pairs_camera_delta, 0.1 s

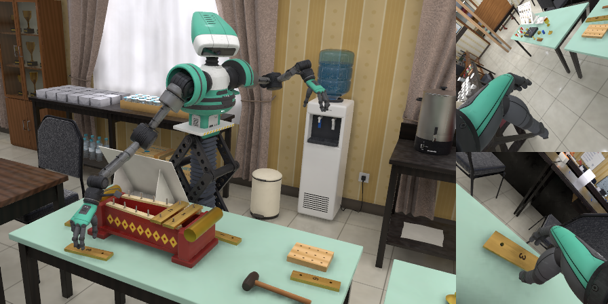R -526 333 1575, -3 95 30, -32 27 -91, 69, tips 15 5 124, 24 89 125, 6 89 125, -10 41 66, -21 39 60. L 435 -227 2124, -4 95 31, -65 -26 72, 96, tips 15 12 123, 21 -106 124, 4 -106 125, -13 -107 122, -28 -104 102. Base. Camera 867, 4 -95 -30

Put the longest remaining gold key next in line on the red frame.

R: position x=+0 y=+5 z=+1 rotation rx=-0.1 ry=+0.0 rz=+0.0 grip=+2 thumb thumb_x=+0 thumb_y=-1 thumb_z=+0 index index_x=+0 index_y=+0 index_z=+0 middle middle_x=+0 middle_y=+1 middle_z=+0 ring ring_x=+0 ring_y=+0 ring_z=-1 little little_x=-1 little_y=+0 little_z=+0 | L: position x=+0 y=+0 z=+0 | base forward=+0 left=+0 turn_left=+0.0
